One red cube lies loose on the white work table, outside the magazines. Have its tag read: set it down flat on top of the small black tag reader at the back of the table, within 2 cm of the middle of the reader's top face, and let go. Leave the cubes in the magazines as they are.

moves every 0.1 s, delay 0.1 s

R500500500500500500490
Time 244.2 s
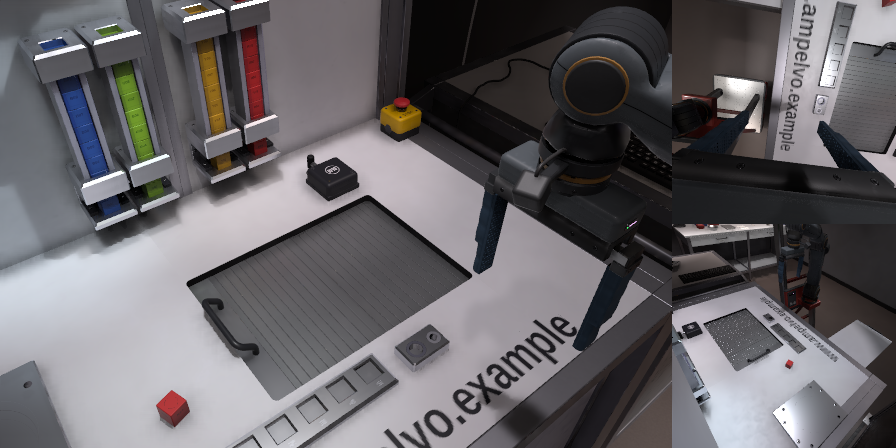C541 R554622356500600500439500580128e636590303

R494502499500502502500
R485504499500504504480
R475507498500507506500
R466511498500510509470
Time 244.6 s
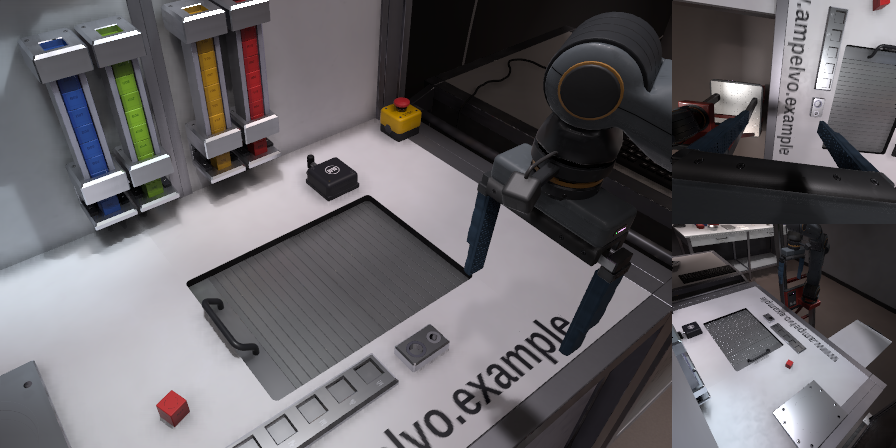C541 R547624356495600500444497583110e635591303

R460513497500511511500
R455513497499512512490
R453514497499513513500
R453514498500514513490
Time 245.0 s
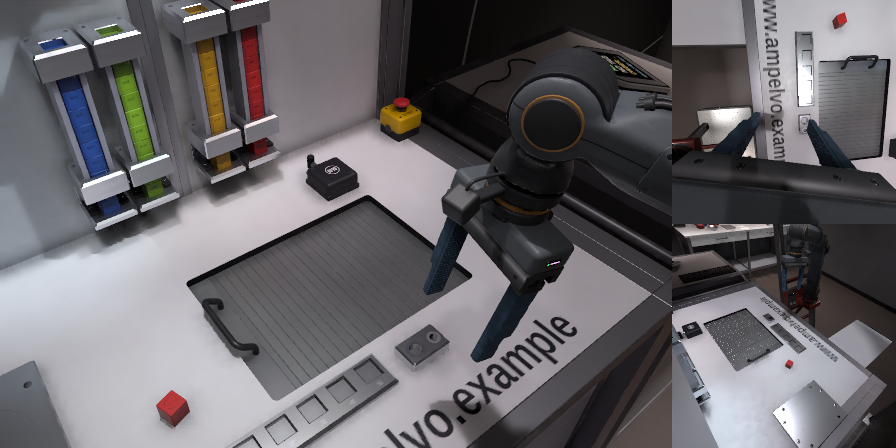C541 R528630355479598502462490592088e632591304

R453513498500514513500
R453514498500514513490
R453514498500513514500
R453514498500513514500
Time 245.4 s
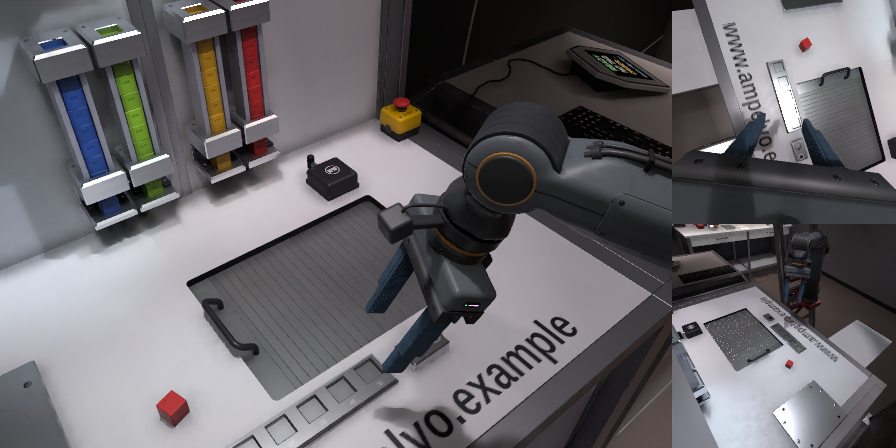C541 R508636354462592508484485598068e629592303

R454514498500514513500
R454514498500514513500
R454514500500513514500
R454515500500513514500
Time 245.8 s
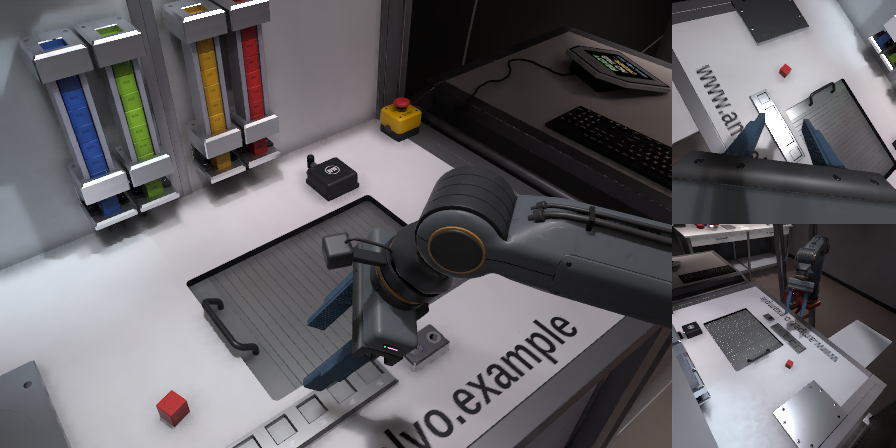C541 R488643353448584517508484598068e623594303

R455515499500513513500
R456516499500514513500
R457517500500514514500
R457518501500513514500
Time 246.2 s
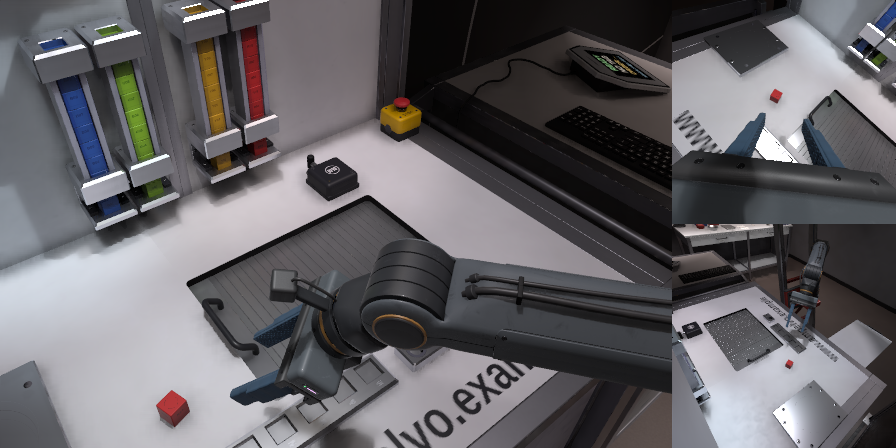C541 R468650353438573529531489594068e614597303

R458520502500513513500
R459521502500513513500
R463522503501513512500
R470522503501511511500
